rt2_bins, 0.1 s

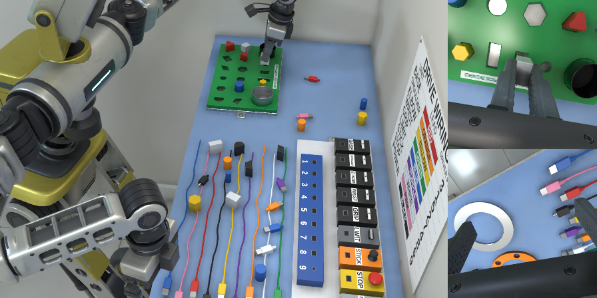R 380 -315 982, 0 0 -100, 0 100 0, 110. L 320 502 928, -24 -6 -97, -24 97 0, 15. Base. Camera 680 -759 1800, -26 68 -69, 93 36 0

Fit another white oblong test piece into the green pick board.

0 128 128 128 128 128 128 0 128 128 128 128 128 128 255 128 128 128
